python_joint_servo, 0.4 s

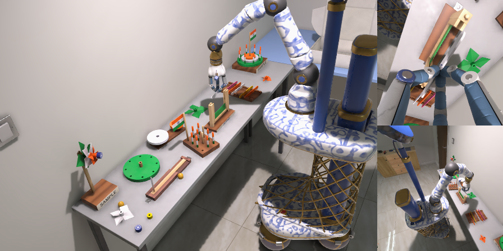R joints 1 21 14 110 -7 49 18, 476 78 192, 1 -1 -100, 100 -2 1, 0, tips 0 -9 146, 5 4 146, -5 4 145. Torso joints 525. Base. Camera -322 1402 1106, 49 -64 -59, -83 -54 -11
arm.servo_j([0.012, 0.372, 0.242, 1.921, -0.127, 0.860, 0.319])
arm.gripper.move(0.000)
arm.move_thumb(0.000, -0.009, 0.146)
arm.move_index(0.005, 0.004, 0.146)
arm.move_middle(-0.005, 0.004, 0.145)
torso.move(0.525)
base.move(0.000, 0.000, 0.000)

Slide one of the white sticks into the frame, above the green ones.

arm.servo_j([-0.001, 0.374, 0.250, 1.928, -0.117, 0.853, 0.333])
arm.gripper.move(0.036)
arm.move_thumb(0.000, 0.018, 0.127)
arm.move_index(-0.026, -0.015, 0.114)
arm.move_middle(0.026, -0.015, 0.115)
